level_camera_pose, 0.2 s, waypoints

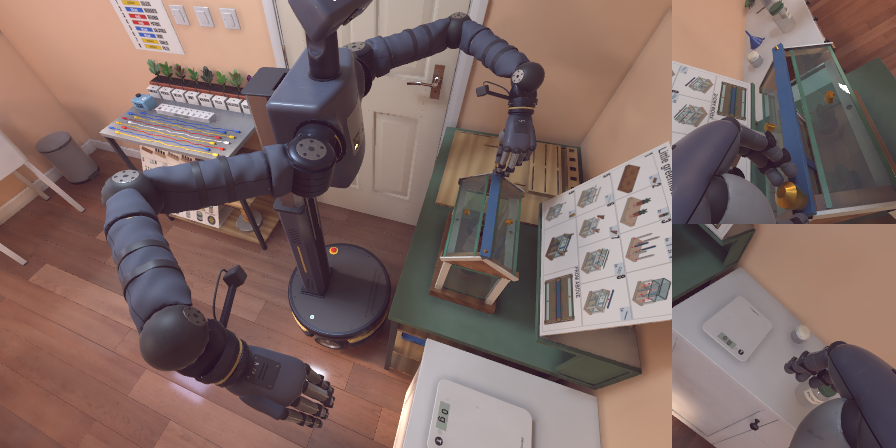R -113 555 111, 0 100 0, 96 0 -26, 96, tips 15 -12 123, 21 106 124, 4 106 125, -13 107 122, -28 104 102. L 405 628 665, -3 100 -3, 17 3 99, 32, tips 15 -23 124, 24 -70 125, 6 -70 125, -10 -40 66, -21 -39 59. Base. Camera 913, -6 79 61, 100 8 0
R472639278500600500596500474096t500500500i500500500m500500500r500500500l500500500 L601657416497600497517503599032t500500500i500500500m500500500r500500500l500500500 B500500500

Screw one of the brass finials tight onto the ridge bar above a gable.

L601657416499600496483503598032t500501500l501500500
